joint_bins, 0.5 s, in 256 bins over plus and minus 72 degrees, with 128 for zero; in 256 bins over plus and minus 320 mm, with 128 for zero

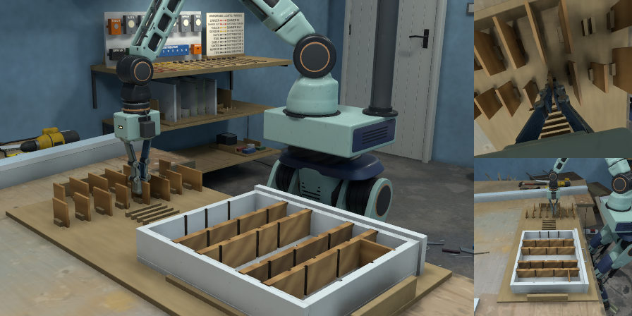R joints 51 41 25 113 -31 33 -94, 416 -224 836, 0 0 -100, -100 1 0, 6. Torso joints 368. Base. Camera 1201 867 1268, -69 -67 -26, -70 72 1

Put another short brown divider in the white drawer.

129 126 130 128 129 130 127 0 128 128 128 128
